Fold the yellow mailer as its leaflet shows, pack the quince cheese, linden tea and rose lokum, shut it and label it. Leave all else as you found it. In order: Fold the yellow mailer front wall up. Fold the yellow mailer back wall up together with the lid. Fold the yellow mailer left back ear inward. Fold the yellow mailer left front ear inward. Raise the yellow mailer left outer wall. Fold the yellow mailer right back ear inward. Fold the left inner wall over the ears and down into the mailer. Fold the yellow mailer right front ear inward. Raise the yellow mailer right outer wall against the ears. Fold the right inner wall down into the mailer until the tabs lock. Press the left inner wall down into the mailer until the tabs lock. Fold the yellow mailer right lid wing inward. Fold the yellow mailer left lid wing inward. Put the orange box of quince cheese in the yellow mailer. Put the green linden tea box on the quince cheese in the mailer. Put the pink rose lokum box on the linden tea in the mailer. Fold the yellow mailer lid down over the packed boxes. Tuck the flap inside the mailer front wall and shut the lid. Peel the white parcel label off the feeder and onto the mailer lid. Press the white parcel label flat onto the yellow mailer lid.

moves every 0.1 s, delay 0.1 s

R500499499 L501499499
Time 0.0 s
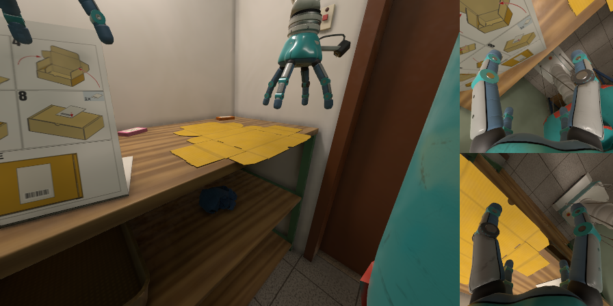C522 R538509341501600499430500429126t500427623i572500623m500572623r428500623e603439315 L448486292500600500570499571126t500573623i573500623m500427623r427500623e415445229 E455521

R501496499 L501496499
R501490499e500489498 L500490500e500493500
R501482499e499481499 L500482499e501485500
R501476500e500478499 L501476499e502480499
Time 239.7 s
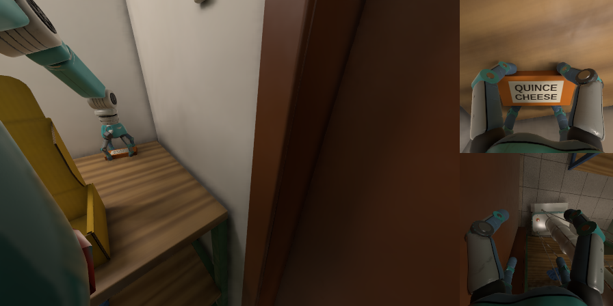C528 R578544215498599488400497497110t500439623i561500623m500562623r438500623e623475165 L386576391500600500466500406079t500548623i547500623m500455623r457500623e404482333 E543527

hold
Lt500489499i483500498
hold
hold
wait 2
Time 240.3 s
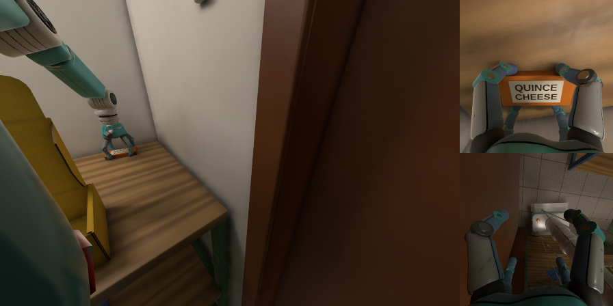C528 R578544215498599488400497497110t500439623i561500623m500561623r438500623e623475165 L386576390500600500466500406079t500548623i547500623m500456623r457500623e404482333 E543527

hold
hold
hold
hold
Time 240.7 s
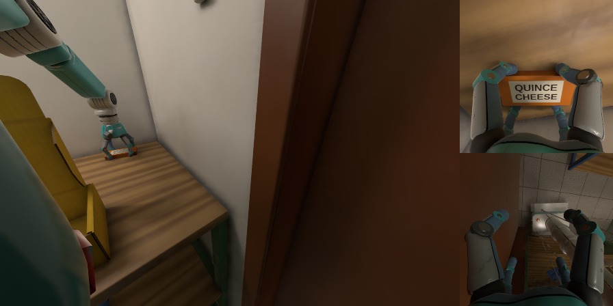C528 R578544215498599488400497497110t500439623i561500623m500562623r438500623e623475165 L386576390500600500466500406079t500548623i547500623m500456623r457500623e404482333 E543527

hold
L500496499
L500492499
L500483499
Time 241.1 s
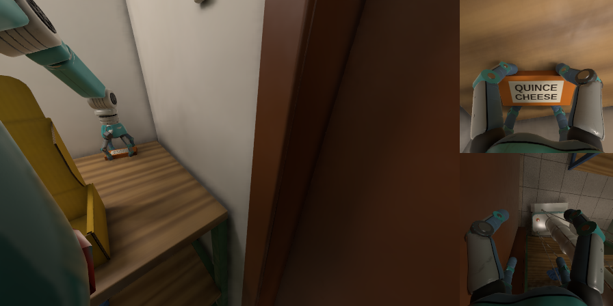C528 R578544215498599488400497497110t500439623i561500623m500561623r438500623e623475165 L386575390500600500466500406079t500548623i547500623m500456623r457500623e404480333 E543527

L502476496e488479494
L504471494e484475490
L505469493
L505475495
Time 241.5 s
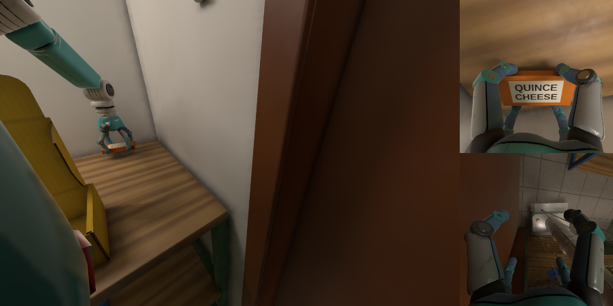C528 R578543215498599488400497497110t500439623i561500623m500561623r438500623e623475165 L387567389500600500466500406079t500548623i547500623m500456623r457500623e400472330 E543527

L502488497
hold
hold
L500498499
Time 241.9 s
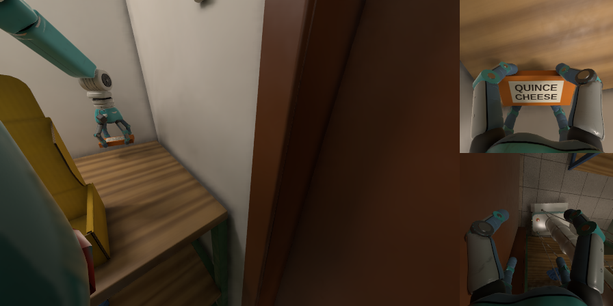C528 R578543215498599488400497497110t500439623i561500623m500562623r438500623e623475165 L388561388500600500466500406079t500548623i547500623m500456623r457500623e397467328 E543527

Li483501498m499517497r517501497
Li483501498m499517497r517501497
Li483501498m499517498r517501497
Li483501498m499517498r517501497
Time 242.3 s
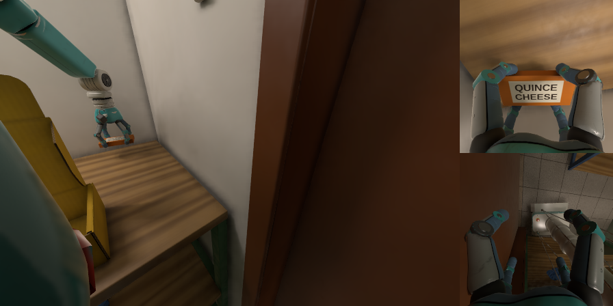C528 R578543215498599488400497497110t500439623i561500623m500561623r438500623e623475165 L389561387500600500466500406079t500548623i547500623m500456623r457500623e397467328 E543527

Li483501498m499517498r517501497 B493500497
Li483501498m499517497r517501497 B481500493
Li483501498m498517497r517501497 B469500486
Li483501498m498517497r517501497 B457501480
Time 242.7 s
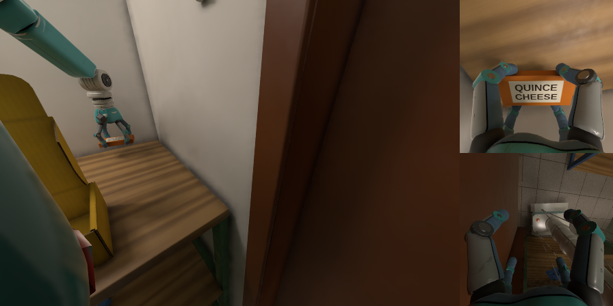C529 R578543215497599487400497497110t500439623i561500623m500561623r438500623e622475164 L388561387499600500466499406079t500548623i547500623m500456623r457500623e396467327 E543527

Li483501498m498517497r517501497 B448501476
L500498499i483501498m498517497r517501497 B443500475
L500499500i483501498m498517497r517501497 B439500471
Li483501498m498517497r517501497 B439500469
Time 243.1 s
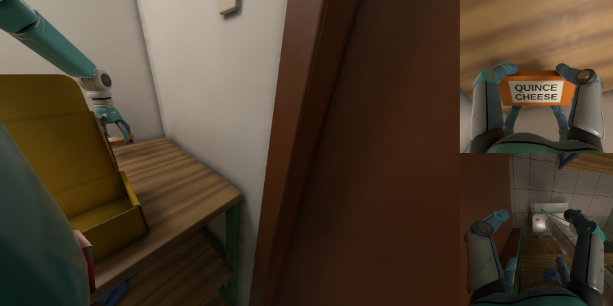C529 R578543215498599488400497497110t500439623i561500623m500561623r438500623e623475165 L388561387500600500466500406079t500548623i547500623m500456623r457500623e396467327 E543527

Li483501498m498517497r517501497 B442499468
R500499499 Li483501498m498517497r517501497 B450499469
Li483501498m498517497r517501497 B459499469
Li483501498m498517497r517501497 B471499474
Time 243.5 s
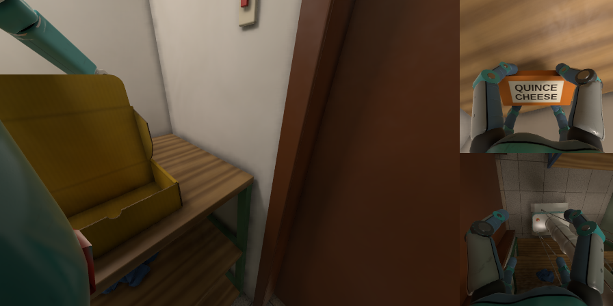C528 R579543215498599488400498497110t500439623i561500623m500562623r438500623e622475163 L389561388500600500466500406079t500548623i547500623m500456623r457500623e397467328 E543527

Li483501498m498517497r517501497 B483500479
Li483501498m498517497r517501497 B492500488
R501500502 L501499501i483501498m498517497r517501497 B493500505
R500499501 Li483501498m498517497r517501497 B487500524
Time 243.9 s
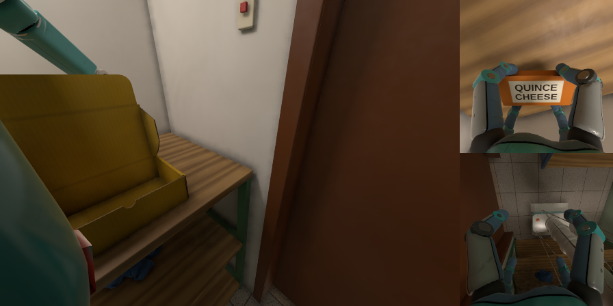C528 R578543215498599488400497497110t500439623i561500623m500561623r438500623e623475165 L389561388500600500466500406079t500548623i547500623m500456623r457500623e396467327 E543527

L495497497i483501498m498517497r517501497 B480500541
R497497497 L494497496i483501498m498517497r517501497 B475501551
L499498498i483501498m498517497r517501497 B471502562
L501499500i483501498m498517497r517501497 B469502574
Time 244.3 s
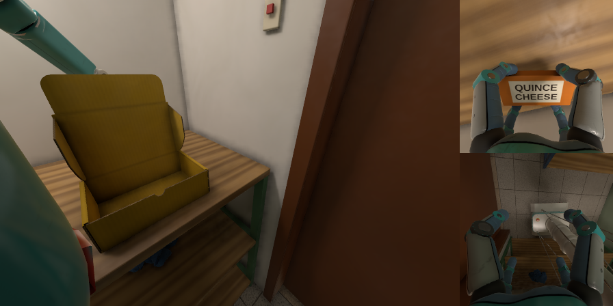C528 R579543215498599488400497497110t500439623i561500623m500561623r438500623e623475166 L388561388500600500466500406079t500548623i547500623m500456623r457500623e397467328 E543527

R499499501 Li483501498m498517497r517501497 B468503580
L499497499i483502498m497517497r517501497 B468504581
L500498500i483502498m497517497r517502497 B469505582
Li483502498m497517497r517502497 B473506583
